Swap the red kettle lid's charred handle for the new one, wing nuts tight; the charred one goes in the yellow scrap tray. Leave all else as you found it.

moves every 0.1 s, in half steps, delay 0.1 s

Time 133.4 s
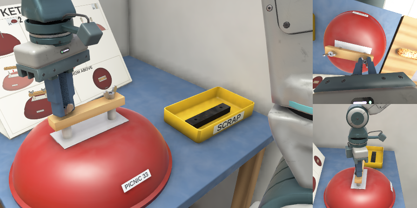C529 R461564359500600500434500425014e517459309

R500502503501612499500
R500504503501612499500
R500504503500612500500
R501504501500612500500
R501504501501612499500
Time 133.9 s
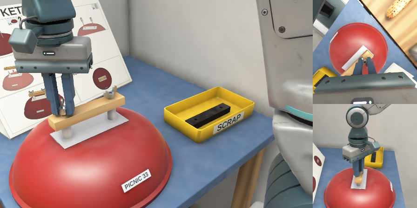C529 R461564359500600500402500518014e514459306

R501504501500612497500
R503504503500612497500
R503504503501612499500
R503504503501612499500
R503504503500612497500
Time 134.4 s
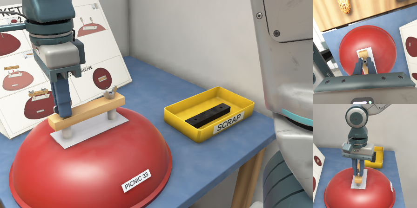C529 R461564359500600500465500594014e512460304

R503504503500612497500
R503504503501612499500
R501504501501606499500
R501502501500568497500
hold
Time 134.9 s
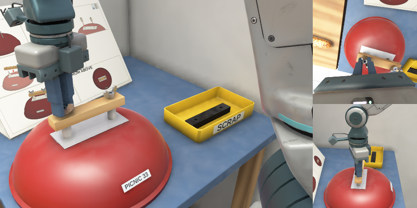C529 R461564359500600500558500581014e510460302

R501502501500504500500
hold
hold
R501502501500454500532
R501502501500410500500
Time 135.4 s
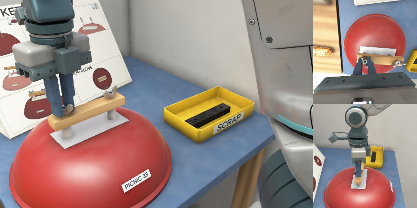C529 R461564359500600500551500586023e510460302

R501502501499392501500
R501500499499390501500
R500500500499390501500
R499500499499392501500
R499500499500392503500
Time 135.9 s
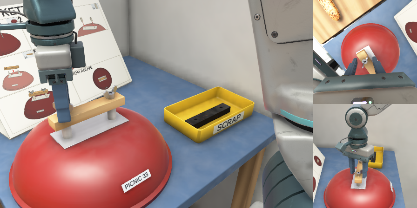C529 R461565359500600499454501589046e513460305

R500498500501390501500
R501498501500390500500
R500500500500392500500
R500500500499392501500
R501500499499392501500
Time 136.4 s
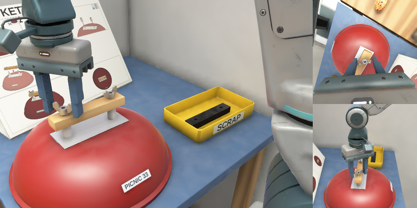C529 R461564359500600500400500507046e515459307

R501500501500390500500
R500500500500390500500
R500500500499392501500
R500500500499392501500
R500500500500390500500
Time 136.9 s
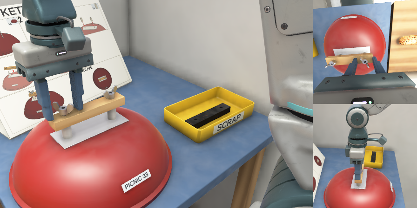C529 R461564359500600500442499419046e517459309

R500500500500390500500
R500500500500392500500
R500500500499392501500
R500498500499390501500
R500500500499390501500
